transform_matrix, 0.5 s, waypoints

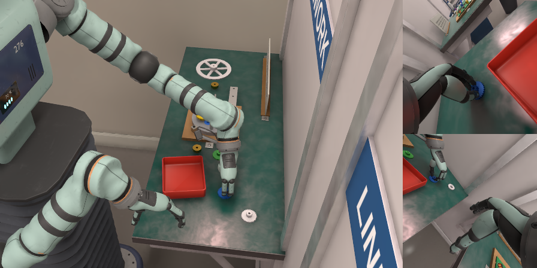R 408 -115 163, 0 0 -100, 96 26 0, 81, tips 13 -10 103, 18 89 104, 3 90 105. L 520 120 20, 1 0 -100, -36 93 0, 10, tips 12 -29 104, 20 -52 105, 5 -50 105. Base. Camera 614 -592 928, -16 70 -70, 97 23 1
right matrix: -0.265 0.964 0.004 0.408 0.964 0.265 -0.002 -0.115 -0.003 0.003 -1.000 0.163; gripper: 0.081; thumb: 0.013 -0.010 0.103; index: 0.018 0.089 0.104; middle: 0.003 0.090 0.105
left matrix: -0.933 -0.360 0.006 0.520 -0.360 0.933 0.003 0.120 -0.007 0.001 -1.000 0.020; gripper: 0.010; thumb: 0.012 -0.029 0.104; index: 0.020 -0.052 0.105; middle: 0.005 -0.050 0.105
base: 0.000 0.000 0.000

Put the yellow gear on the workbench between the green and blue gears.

left matrix: -0.959 -0.285 0.003 0.510 -0.285 0.959 0.003 0.142 -0.004 0.002 -1.000 0.079; gripper: 0.025; thumb: 0.012 -0.021 0.104; index: 0.020 -0.058 0.105; middle: 0.005 -0.058 0.105
